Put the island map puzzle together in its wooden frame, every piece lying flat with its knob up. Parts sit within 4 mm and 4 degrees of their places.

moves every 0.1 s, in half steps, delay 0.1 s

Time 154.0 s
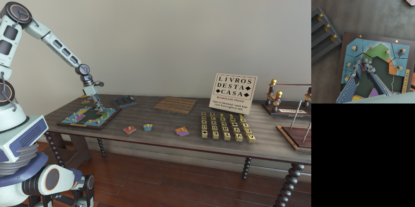C525 R397610480518598502516499401011e346471441

R502506500
hold
hold
hold
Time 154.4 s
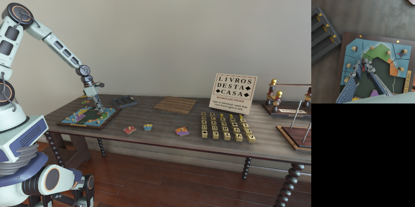C525 R397611480518598502516499401011e346472442

hold
R500504500
R500506500
R500500500
hold
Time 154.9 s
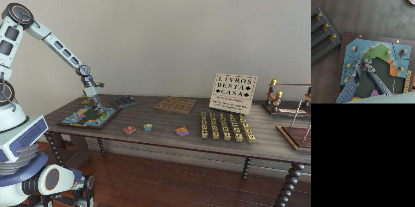C525 R397611480518598502516499401011e346472442

hold
hold
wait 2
R500500500500500500519
hold
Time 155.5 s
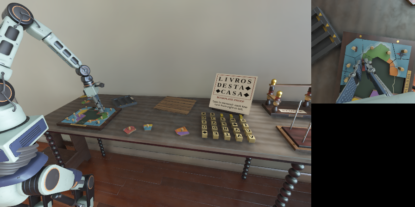C525 R397611480518598502516499401013e346472442

hold
hold
hold
hold
R500478500
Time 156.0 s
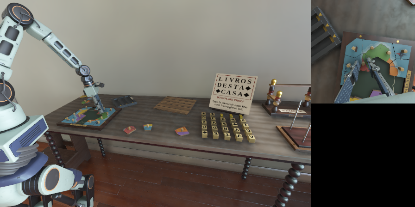C525 R397611480518598502516499401030e346472442

R502458500500500500540
R515454493
R531466483
R560478466498508502500
